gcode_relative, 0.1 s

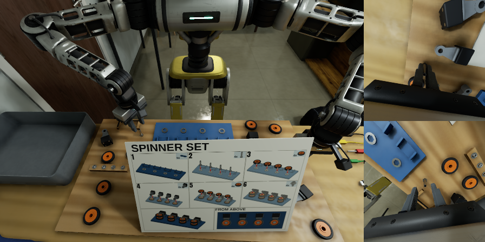R 320 -239 83, 1 0 -100, 87 -50 0, 34. L 424 348 40, 0 0 -100, -1 -100 0, 8. Base. Camera 701 -24 593, -62 -6 -78, -5 100 -4

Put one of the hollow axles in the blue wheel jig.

T2 G91 G1 X-0.4 Y-0.9 Z10.3 A0.0 B0.0 C0.0 S0.3
